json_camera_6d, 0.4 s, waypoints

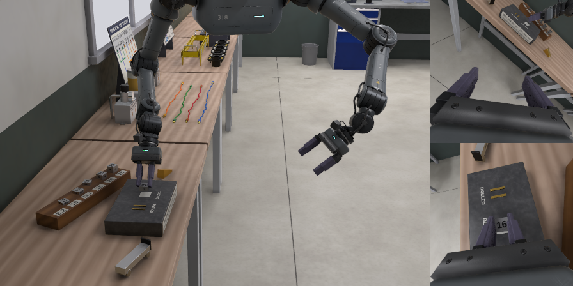R -236 135 1768, -5 95 -31, -100 -3 8, 27. L 315 60 1751, -79 60 10, -35 -58 73, 94. Base. Camera 871, 0 -93 -37
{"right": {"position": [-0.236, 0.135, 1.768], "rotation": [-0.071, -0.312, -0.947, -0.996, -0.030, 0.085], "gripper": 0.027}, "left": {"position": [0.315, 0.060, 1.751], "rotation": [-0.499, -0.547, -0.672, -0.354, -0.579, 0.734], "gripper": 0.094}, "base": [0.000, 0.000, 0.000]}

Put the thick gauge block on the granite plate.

{"right": {"position": [-0.235, 0.147, 1.773], "rotation": [-0.071, -0.313, -0.947, -0.996, -0.029, 0.085], "gripper": 0.000}, "left": {"position": [0.315, 0.059, 1.751], "rotation": [-0.499, -0.547, -0.672, -0.354, -0.579, 0.734], "gripper": 0.094}, "base": [0.000, 0.000, 0.000]}
